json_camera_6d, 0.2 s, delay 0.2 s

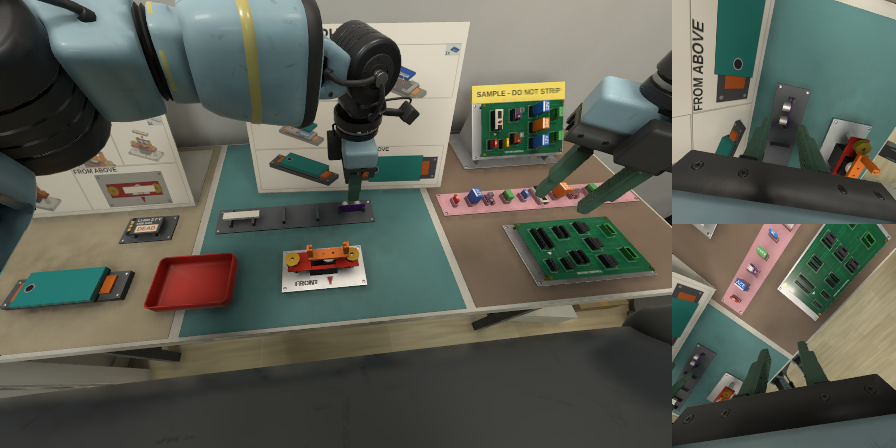R 298 -38 300, 0 56 83, 84 45 -31, 38. L 31 -73 450, 0 57 82, 9 82 -57, 35. Base. Camera 406, 0 -56 -83
{"right": {"position": [0.298, -0.038, 0.300], "rotation": [0.548, -0.694, 0.467, 0.837, 0.455, -0.305], "gripper": 0.038}, "left": {"position": [0.031, -0.073, 0.450], "rotation": [0.996, -0.071, 0.054, 0.089, 0.816, -0.571], "gripper": 0.035}, "base": [0.000, 0.000, 0.000]}

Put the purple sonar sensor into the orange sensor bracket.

{"right": {"position": [0.297, -0.038, 0.300], "rotation": [0.548, -0.694, 0.468, 0.837, 0.455, -0.305], "gripper": 0.038}, "left": {"position": [0.032, -0.061, 0.469], "rotation": [0.995, -0.082, 0.058, 0.100, 0.818, -0.567], "gripper": 0.035}, "base": [0.000, 0.000, 0.000]}
